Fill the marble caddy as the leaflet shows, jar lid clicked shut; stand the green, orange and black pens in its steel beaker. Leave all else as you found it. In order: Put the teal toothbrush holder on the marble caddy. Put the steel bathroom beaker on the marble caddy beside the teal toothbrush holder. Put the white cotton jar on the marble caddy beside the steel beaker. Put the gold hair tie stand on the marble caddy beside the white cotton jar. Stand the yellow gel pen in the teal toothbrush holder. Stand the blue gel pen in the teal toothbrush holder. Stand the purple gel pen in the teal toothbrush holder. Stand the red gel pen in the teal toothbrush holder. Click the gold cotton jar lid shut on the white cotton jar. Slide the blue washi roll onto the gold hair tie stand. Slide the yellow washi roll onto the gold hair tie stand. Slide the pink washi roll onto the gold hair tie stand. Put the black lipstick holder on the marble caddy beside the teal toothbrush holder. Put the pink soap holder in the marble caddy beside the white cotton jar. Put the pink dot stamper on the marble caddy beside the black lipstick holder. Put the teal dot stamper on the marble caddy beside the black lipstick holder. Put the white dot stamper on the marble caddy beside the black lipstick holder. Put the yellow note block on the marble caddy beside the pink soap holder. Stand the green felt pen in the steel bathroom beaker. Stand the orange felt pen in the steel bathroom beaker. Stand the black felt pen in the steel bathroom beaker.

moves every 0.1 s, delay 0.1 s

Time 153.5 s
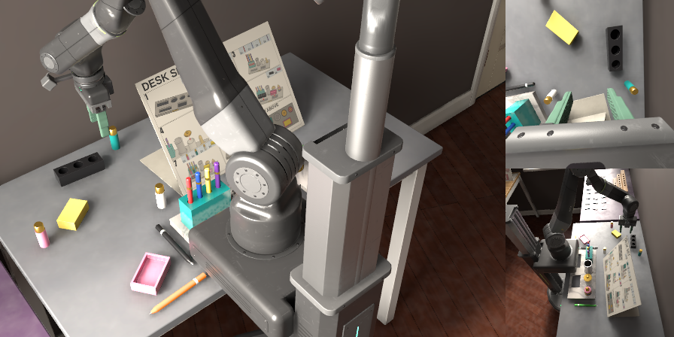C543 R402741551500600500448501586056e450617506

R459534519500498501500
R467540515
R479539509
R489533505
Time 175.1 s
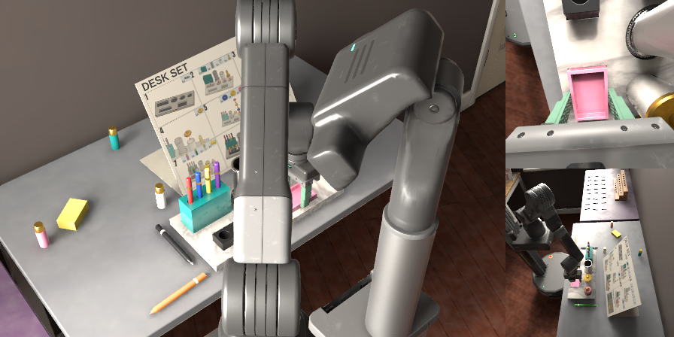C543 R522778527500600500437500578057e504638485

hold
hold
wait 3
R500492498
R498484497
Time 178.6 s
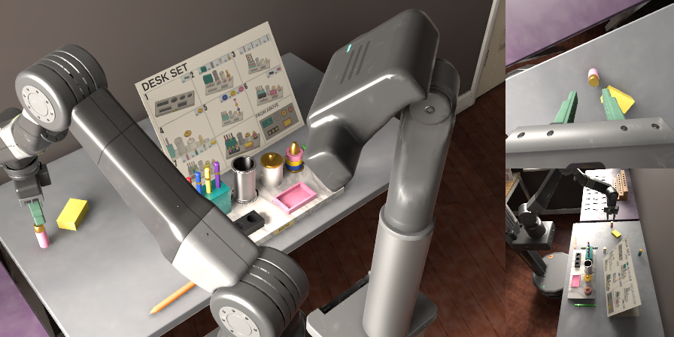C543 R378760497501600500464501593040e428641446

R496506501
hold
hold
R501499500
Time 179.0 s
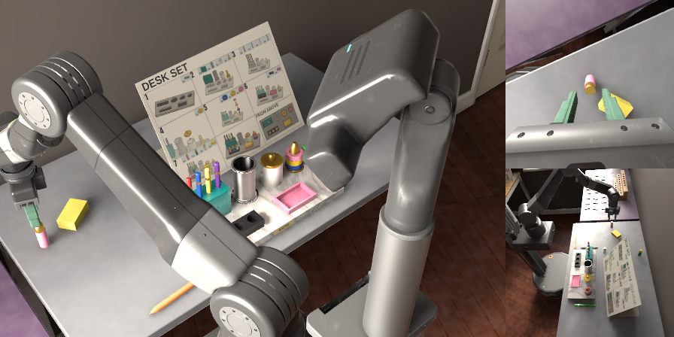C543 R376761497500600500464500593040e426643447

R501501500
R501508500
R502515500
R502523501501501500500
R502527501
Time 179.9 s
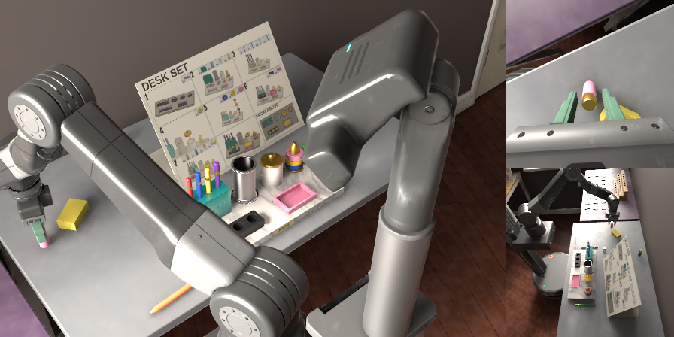C543 R377775497501600500465500594040e422651450

R501501500
hold
hold
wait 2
R501494500
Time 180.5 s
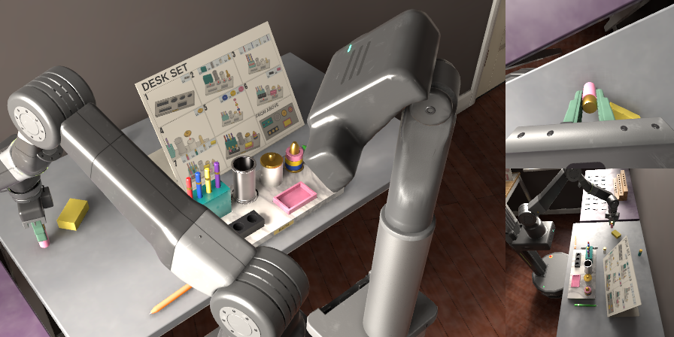C543 R377776497500600500465500594021e422651450

R503486499
R512477496500501500500
R525474492500502500500
R540478487500504500500
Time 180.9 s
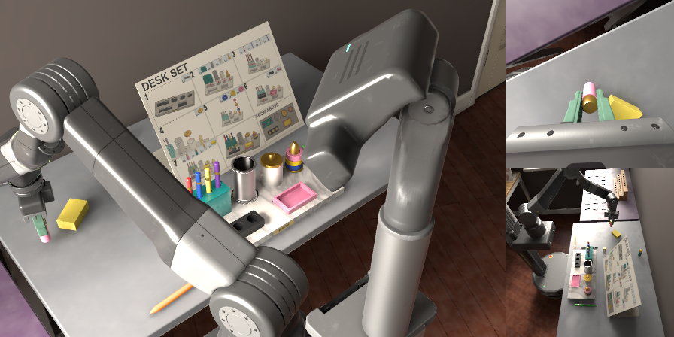C543 R382768496500600501467500594021e427643448

R551484484500506500500
R557490482500507500500
R559494481499507500500
R560496482499508500500
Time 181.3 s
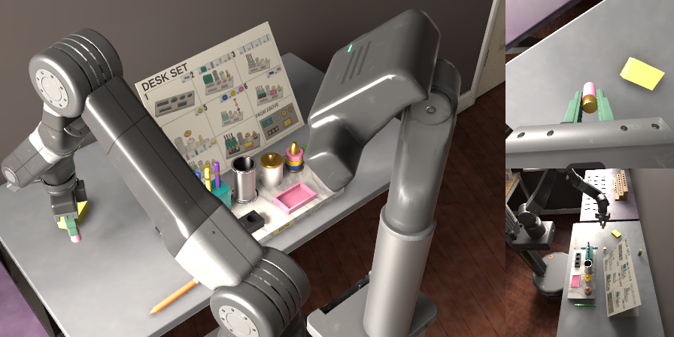C543 R405763488500600500476500597021e439629445

R560497483500509499500
R560498485500509499500
R561498487500509499500
R562498492500509500500
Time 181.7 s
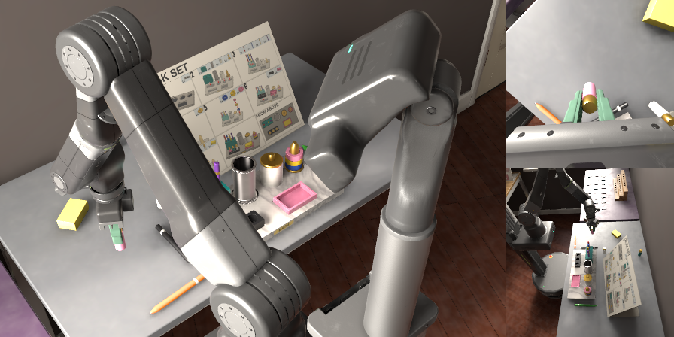C543 R431762482500600500489500599021e450621444

R561498498500509500500
R561498505500508499500
R560498511500508499500
R557498518500507499500
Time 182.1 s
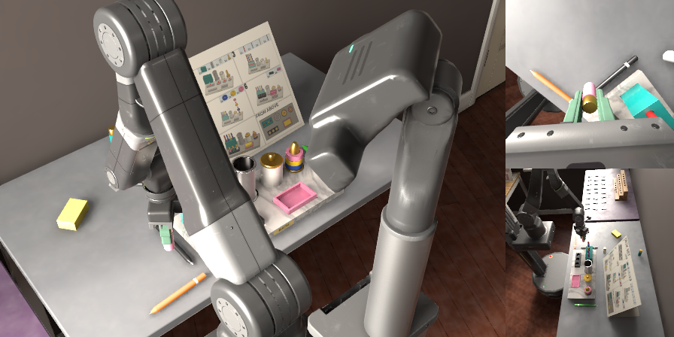C543 R458762483500600500502500600021e464617449

R552499522500506499500
R544501521500505499500
R535503517501504499500
R523505511
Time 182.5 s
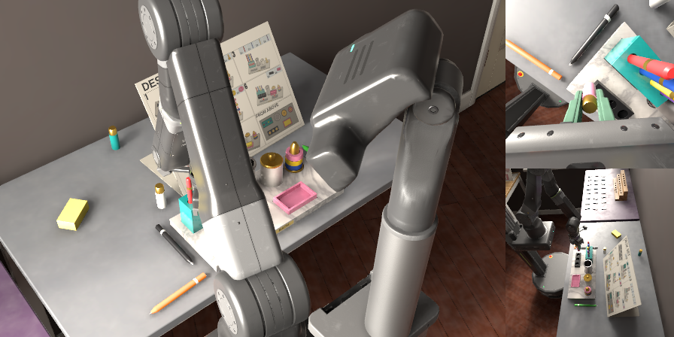C543 R477762492500600500510500599021e475618457

R512505507500501500500
R505503503500501500500
hold
hold
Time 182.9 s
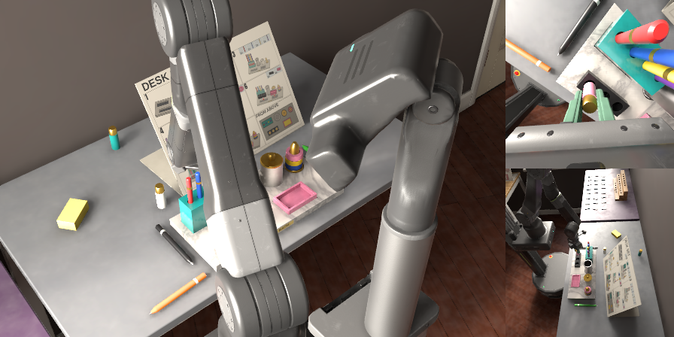C543 R481764494500600500512500599021e477619460

hold
R500500500
R499502500
R499503499500500499500
R500504499
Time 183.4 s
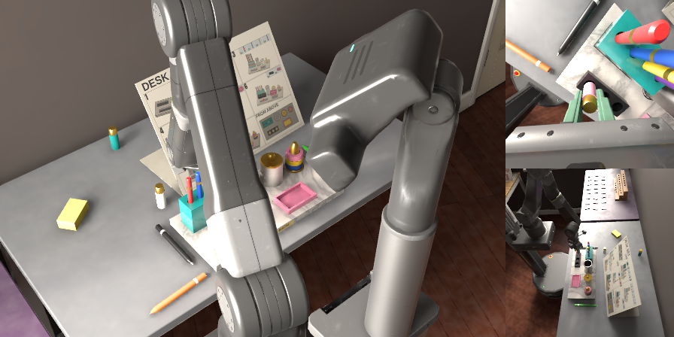C543 R480764494501600500511500599021e476620460

R501505499
R501505499
R500505499
R500505499
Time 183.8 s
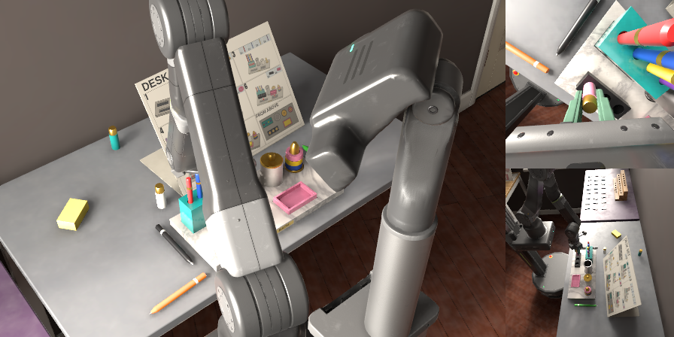C543 R480767494501600500511500599021e475621462

R500505499
R500505499
R500505499
R500505499
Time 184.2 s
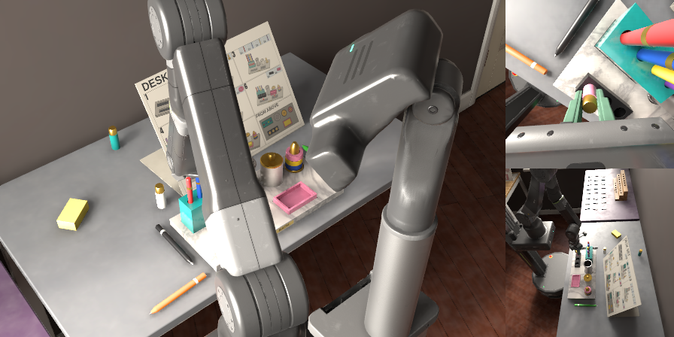C543 R480769494501600500511500599021e474623465

R500505499
R500504499500500500511
R500502499
hold
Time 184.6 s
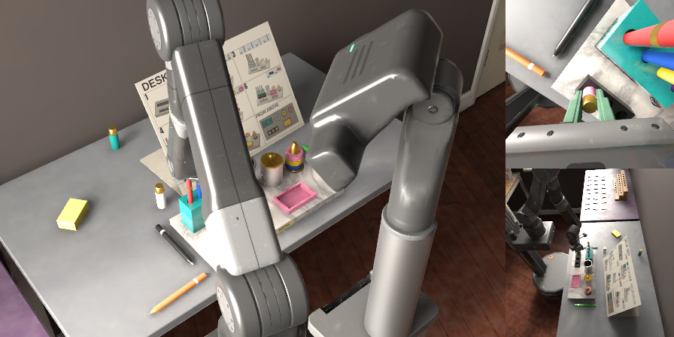C543 R480771494501600500511500599021e473625466

R501500499
hold
hold
hold
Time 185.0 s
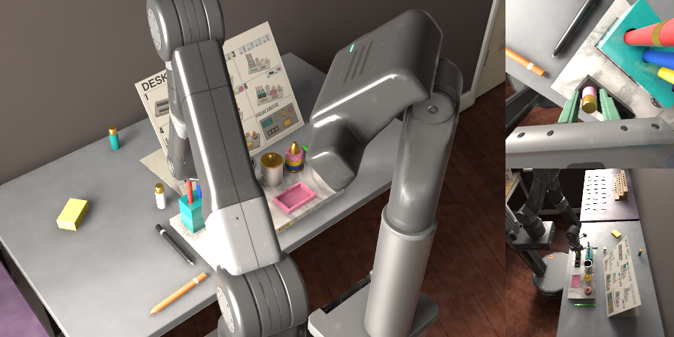C543 R480772494501600500511500599032e474625466

hold
R500493499
R500485500
R500474500
R499466501501501500500
R495460505502504500500
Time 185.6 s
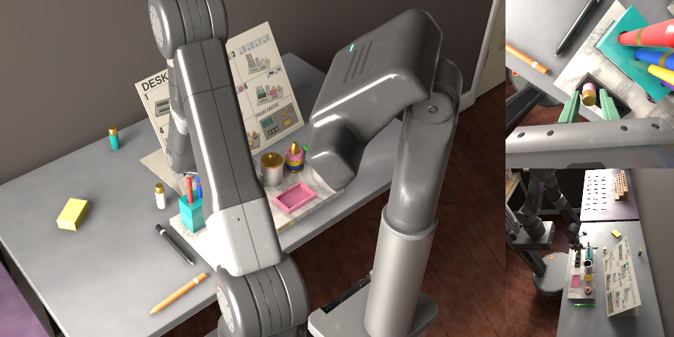C543 R480763494501600500512500599032e477618458

R491457511503507500500
R487452517505509501500
R483450522506510501500
R477453528506510501500
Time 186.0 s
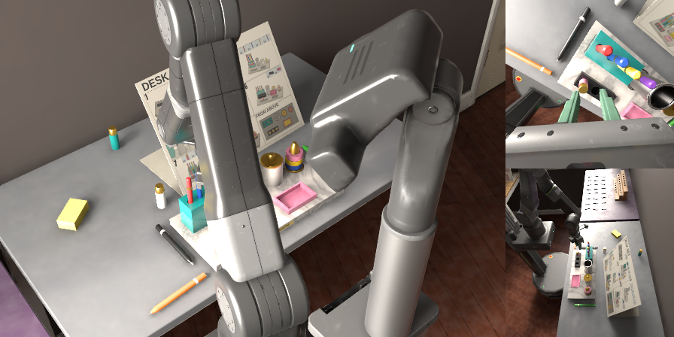C543 R476744500501600506523494597032e482609442

R472458534505510501508
R467464539505509501500
R465470541506508502500
R464474542506508502500
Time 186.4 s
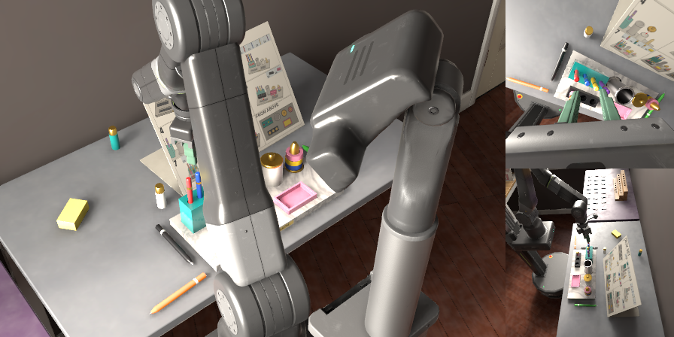C543 R463726516501599514536487592040e479608440

R463476543506509502500
R462478544506509503500
R462480544506508503500
R462482544506508503500
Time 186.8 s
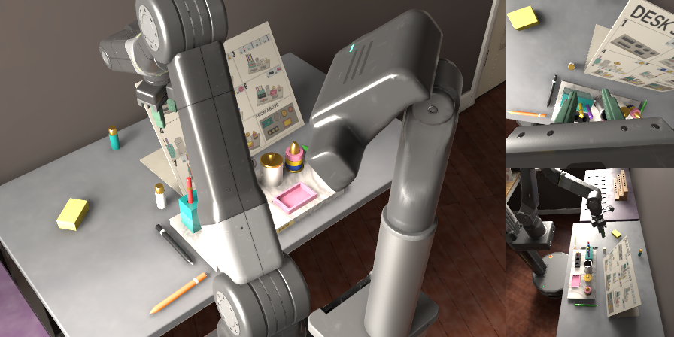C543 R447716535500598522549481585040e472613448

R461484544506509503500
R461488545505510504500
R461495545505511504500
R463510542503512505500
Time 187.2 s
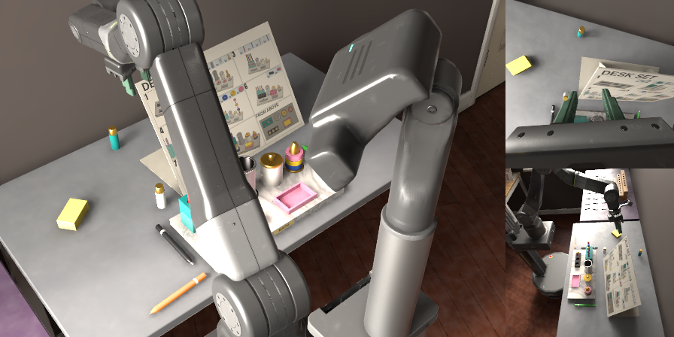C543 R429710555499596529561477576040e462624460

R466525537501513505500
R472538532499514506500
R477547526498514506500
R481552522497514506500
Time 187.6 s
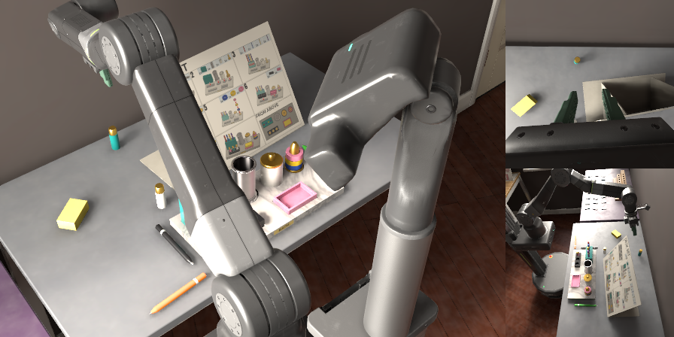C543 R415723571499596529577482561040e451644474

R483555519496513506500
R485555517497512507500
R487551515497511507500
R490541512498510506500
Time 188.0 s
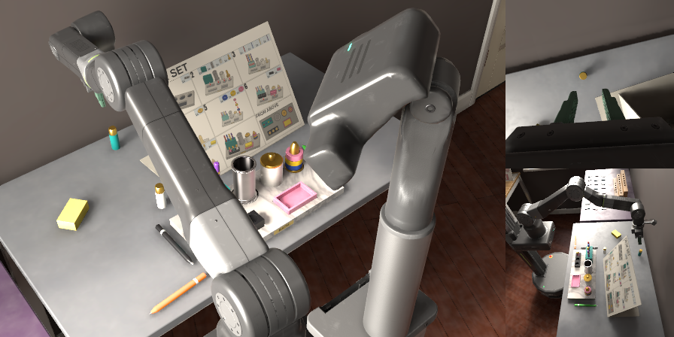C543 R408747580495597525589493546040e445666484

R493532509499508504500
R495523506499505503500
R496516503499503503500
R498508501
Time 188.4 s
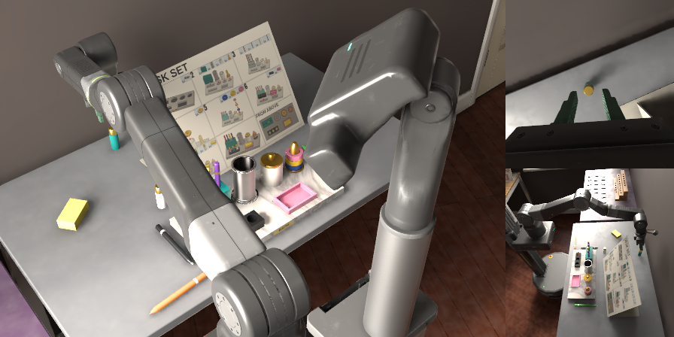C543 R405760584492597522593499536040e444678488

hold
hold
hold
hold
R500506499
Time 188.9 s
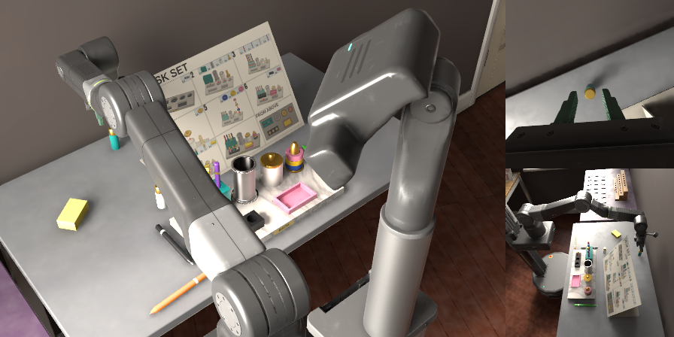C543 R404761584491597522593500536040e444678488

R500515499
R501523498
R501526498
R501521498501501500500
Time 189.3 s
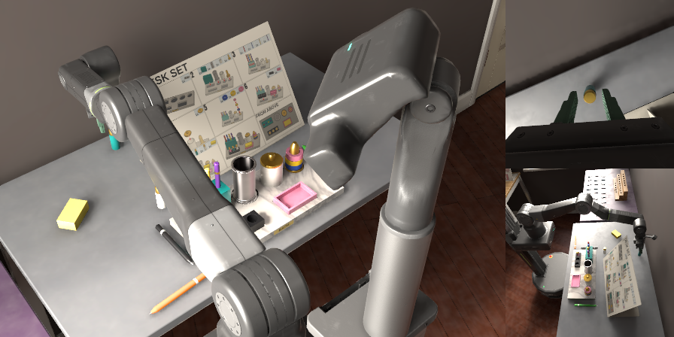C543 R404770584491597522593500536040e443683489

R500515498501501500460
R500507499
R501504499
hold
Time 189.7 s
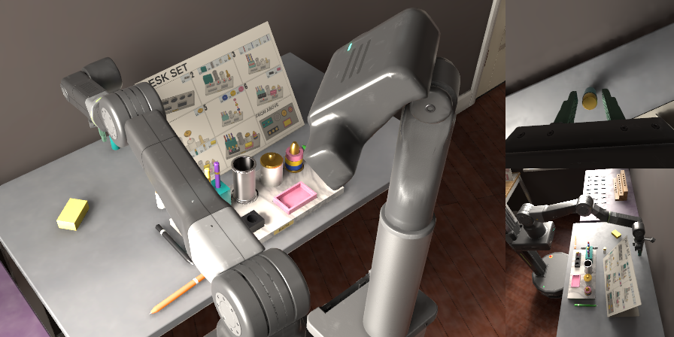C543 R404775584492597523594500535031e442685490

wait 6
R501499499
hold
hold
R501492499
R501484496499498499500
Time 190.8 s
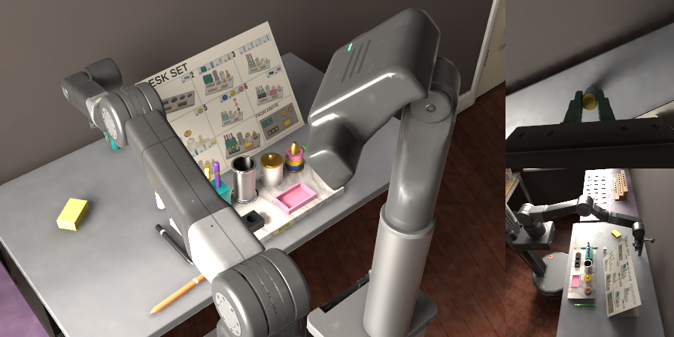C543 R404775584492597523594500535021e443685490

R502474484497493495500
R502467470495487491500
R504460460493483488500
R507457454492480487500
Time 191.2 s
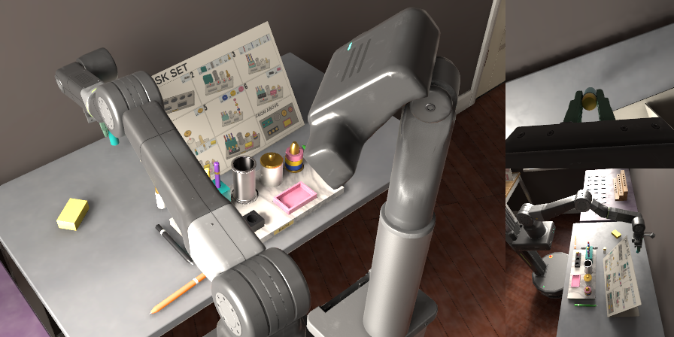C543 R405764575498598517588494548021e442671484

R511456451491479487500
R516456450491479488500
R523459452491480492500
R532462454490481495500
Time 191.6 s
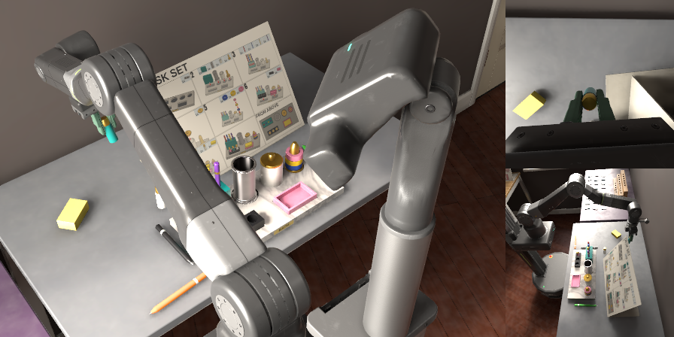C543 R410745555511599507567487573021e444649473

R541468457490482499500
R547474460491484502500
R551478463492486504500
R552481465493487505500
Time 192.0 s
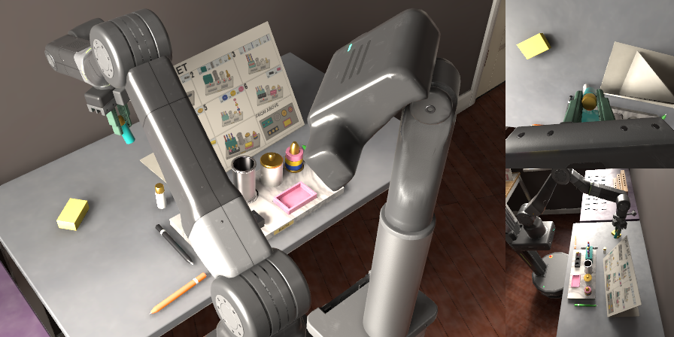C543 R428732537510599497546498589021e458629462

R554485465494488506500
R554488465496488506500
R555491465497488506500
R555496465497488506500
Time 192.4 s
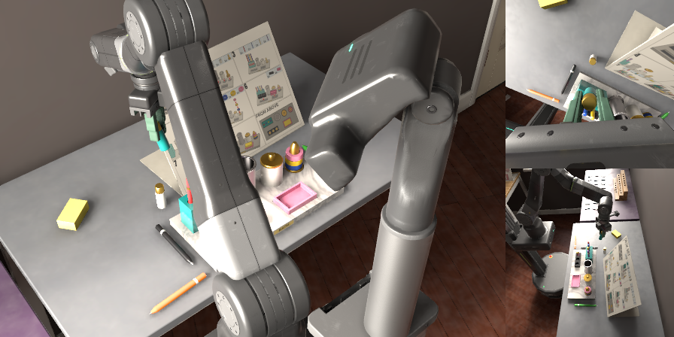C543 R451727522502600491528508596021e474615452

R553505466498488507500
R551516469500487508500
R545531475502487508500
R538543482504488509500
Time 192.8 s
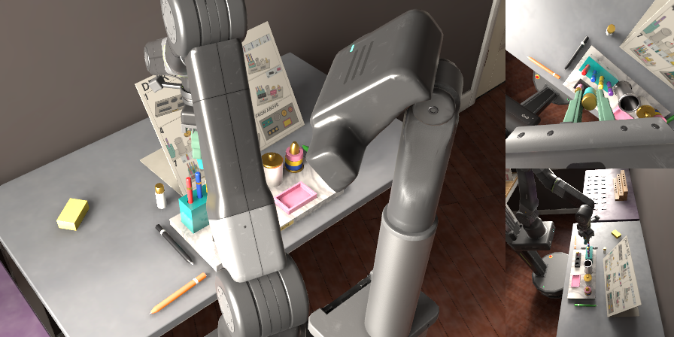C543 R474731508492599489508511599021e486610447

R529551487505489509500
R523552489506490508500
R515545489505492507500
R510535490504494505500
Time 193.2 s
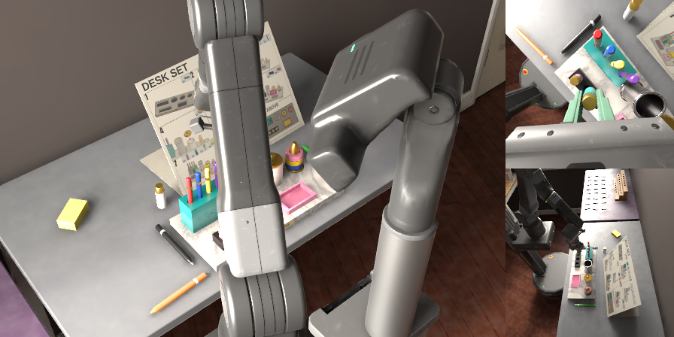C543 R486753503481598494492504600021e490617460

R506524492503496503500
R503516494502497502500
R501508497
hold
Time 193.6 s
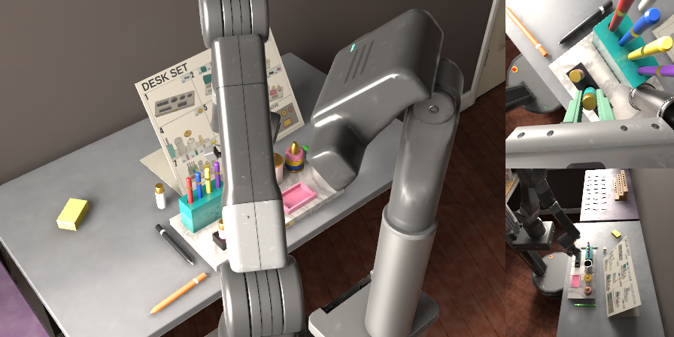C543 R488763500476597496486500599021e492621466

hold
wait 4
R499500498
R499502498
R499505499
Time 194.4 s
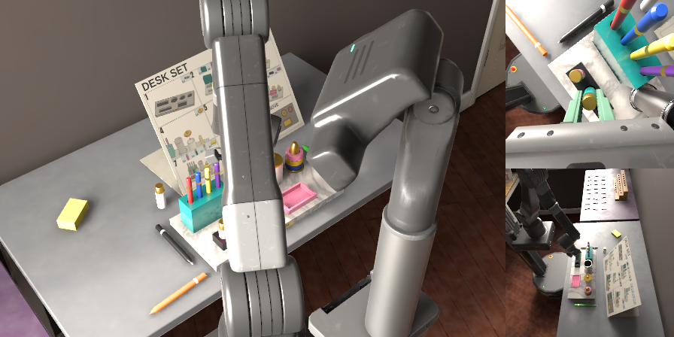C543 R488764500476597496486500599021e492621466

R500505499
R500505499
R500505499
R500505499
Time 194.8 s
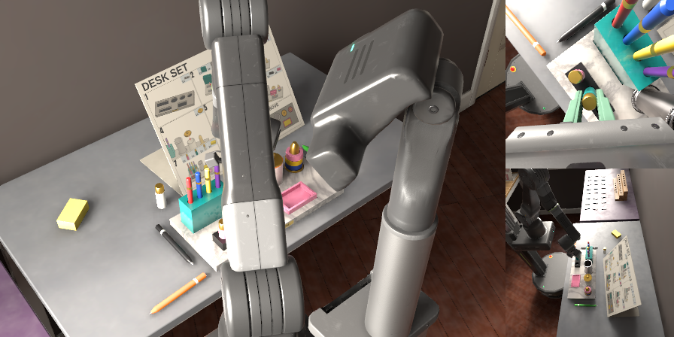C543 R488766500476597496486500599021e491623469

R500505499
R500505499
R500505499
R500505499
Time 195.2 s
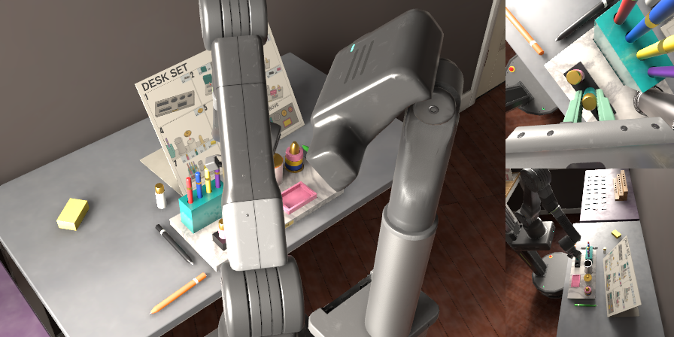C543 R488769500476597496486500599021e491625471

R500505499
R500504499500500501511
hold
R500500499500500500500
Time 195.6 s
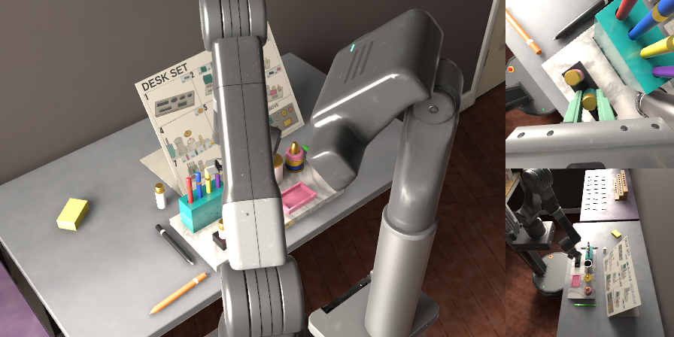C543 R488771500475597496486500599021e491626472

hold
hold
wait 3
R500492499
R499484499
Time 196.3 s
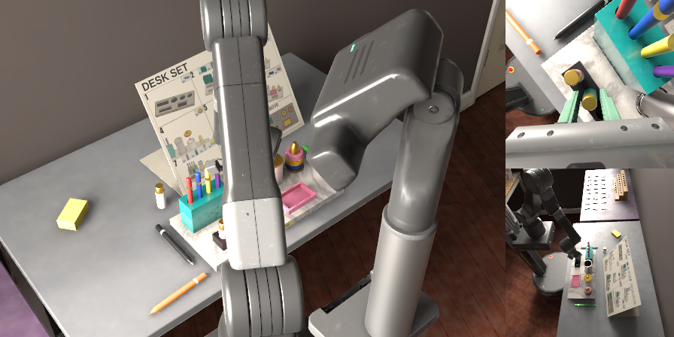C543 R488771500476597496486500599032e491625471

R499475499
R498468499500499499500
R492462500501496498500
R485458501501493498500
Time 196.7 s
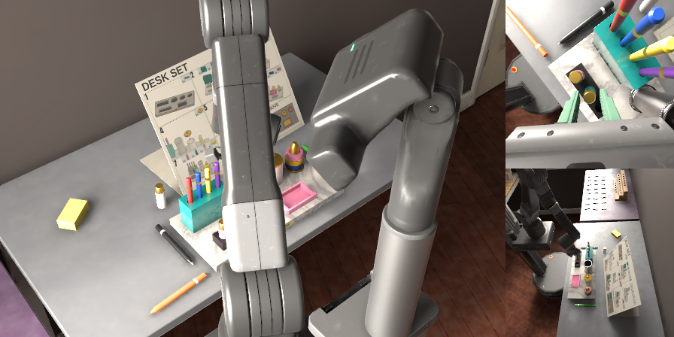C543 R487759500477597496484500599032e491617460

R478454504501492497500
R474452508502491495508
R469460515502490495500
R464472523502490495500
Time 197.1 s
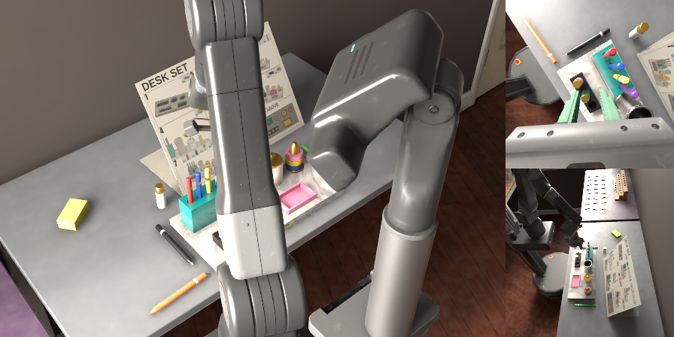C543 R477739503483598496472499596032e487609446

R459487531502490495500
R457500534502490496500
R459517532502490496500
R463530527503491496500
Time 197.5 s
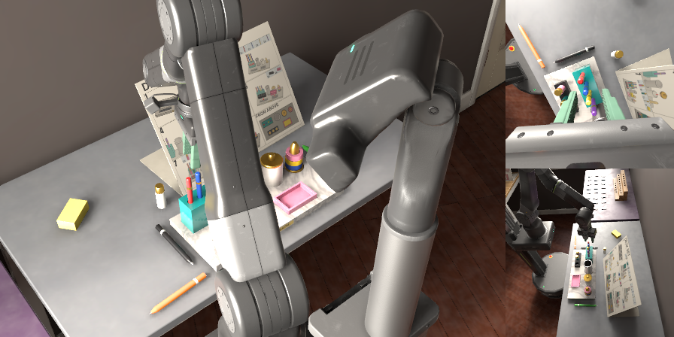C543 R459735517491600497457499590040e476615453

R468539521503491496500
R473543515502492496500
R478540510502493497500
R484532507502494498500
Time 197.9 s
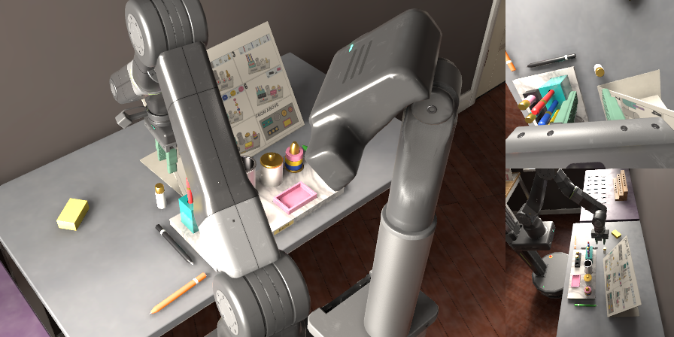C543 R446753526498600498446500584040e463628465

R490521504
R494513502501498499500
R497506500
hold
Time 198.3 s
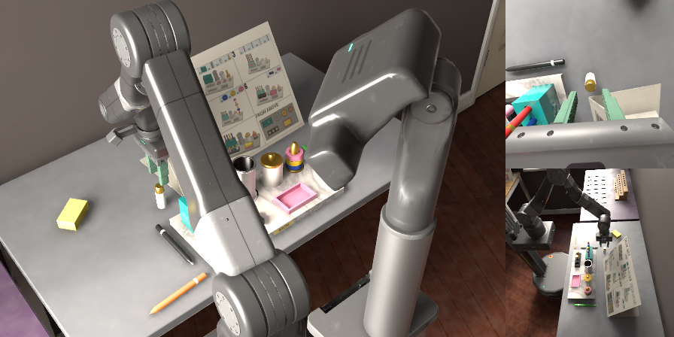C543 R441761528501600500442500581040e459633468

hold
hold
R501507500
R501516500
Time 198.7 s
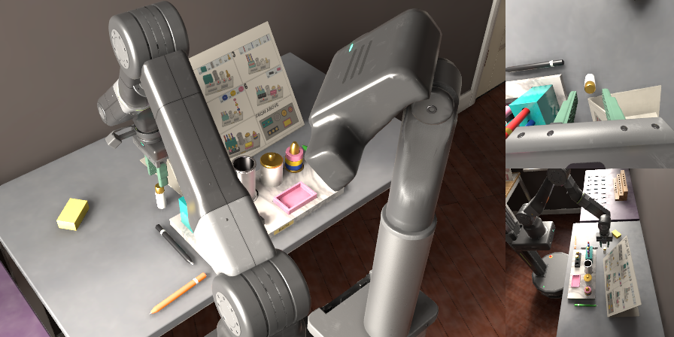C543 R441763528500600500442500581040e458634469

R500524499500500501500
R500528499
R500523499
R500515499500500500460
